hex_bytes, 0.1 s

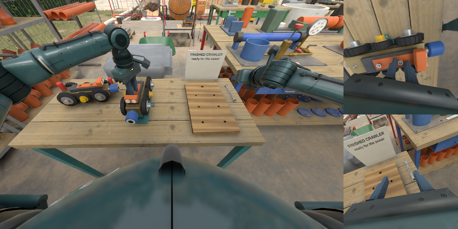R 318 291 454, 14 58 81, 99 0 -17, 68. L -174 329 418, 0 100 -1, -40 -1 -92, 21. Base. Head 0 50. Camera 1296, 0 77 64, 100 0 0

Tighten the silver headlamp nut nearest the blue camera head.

80080080080080080061A80080180080C80273AFFF800800800800800
